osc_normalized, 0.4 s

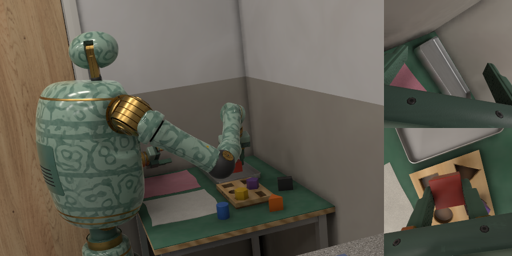R 516 -141 110, 12 23 -97, 90 -43 1, 39. L 450 221 104, 99 -14 -5, -7 -70 71, 110. Base. Camera -539 -1502 656, 53 82 -22, 82 -56 -12

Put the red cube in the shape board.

[-0.187, 0.069, -0.205, 0.005, -0.004, 0.130, 0.47, 0.000, 0.000, 0.000, 0.000, 0.000, 0.000, -1.00, 0.000, 0.000, 0.000]
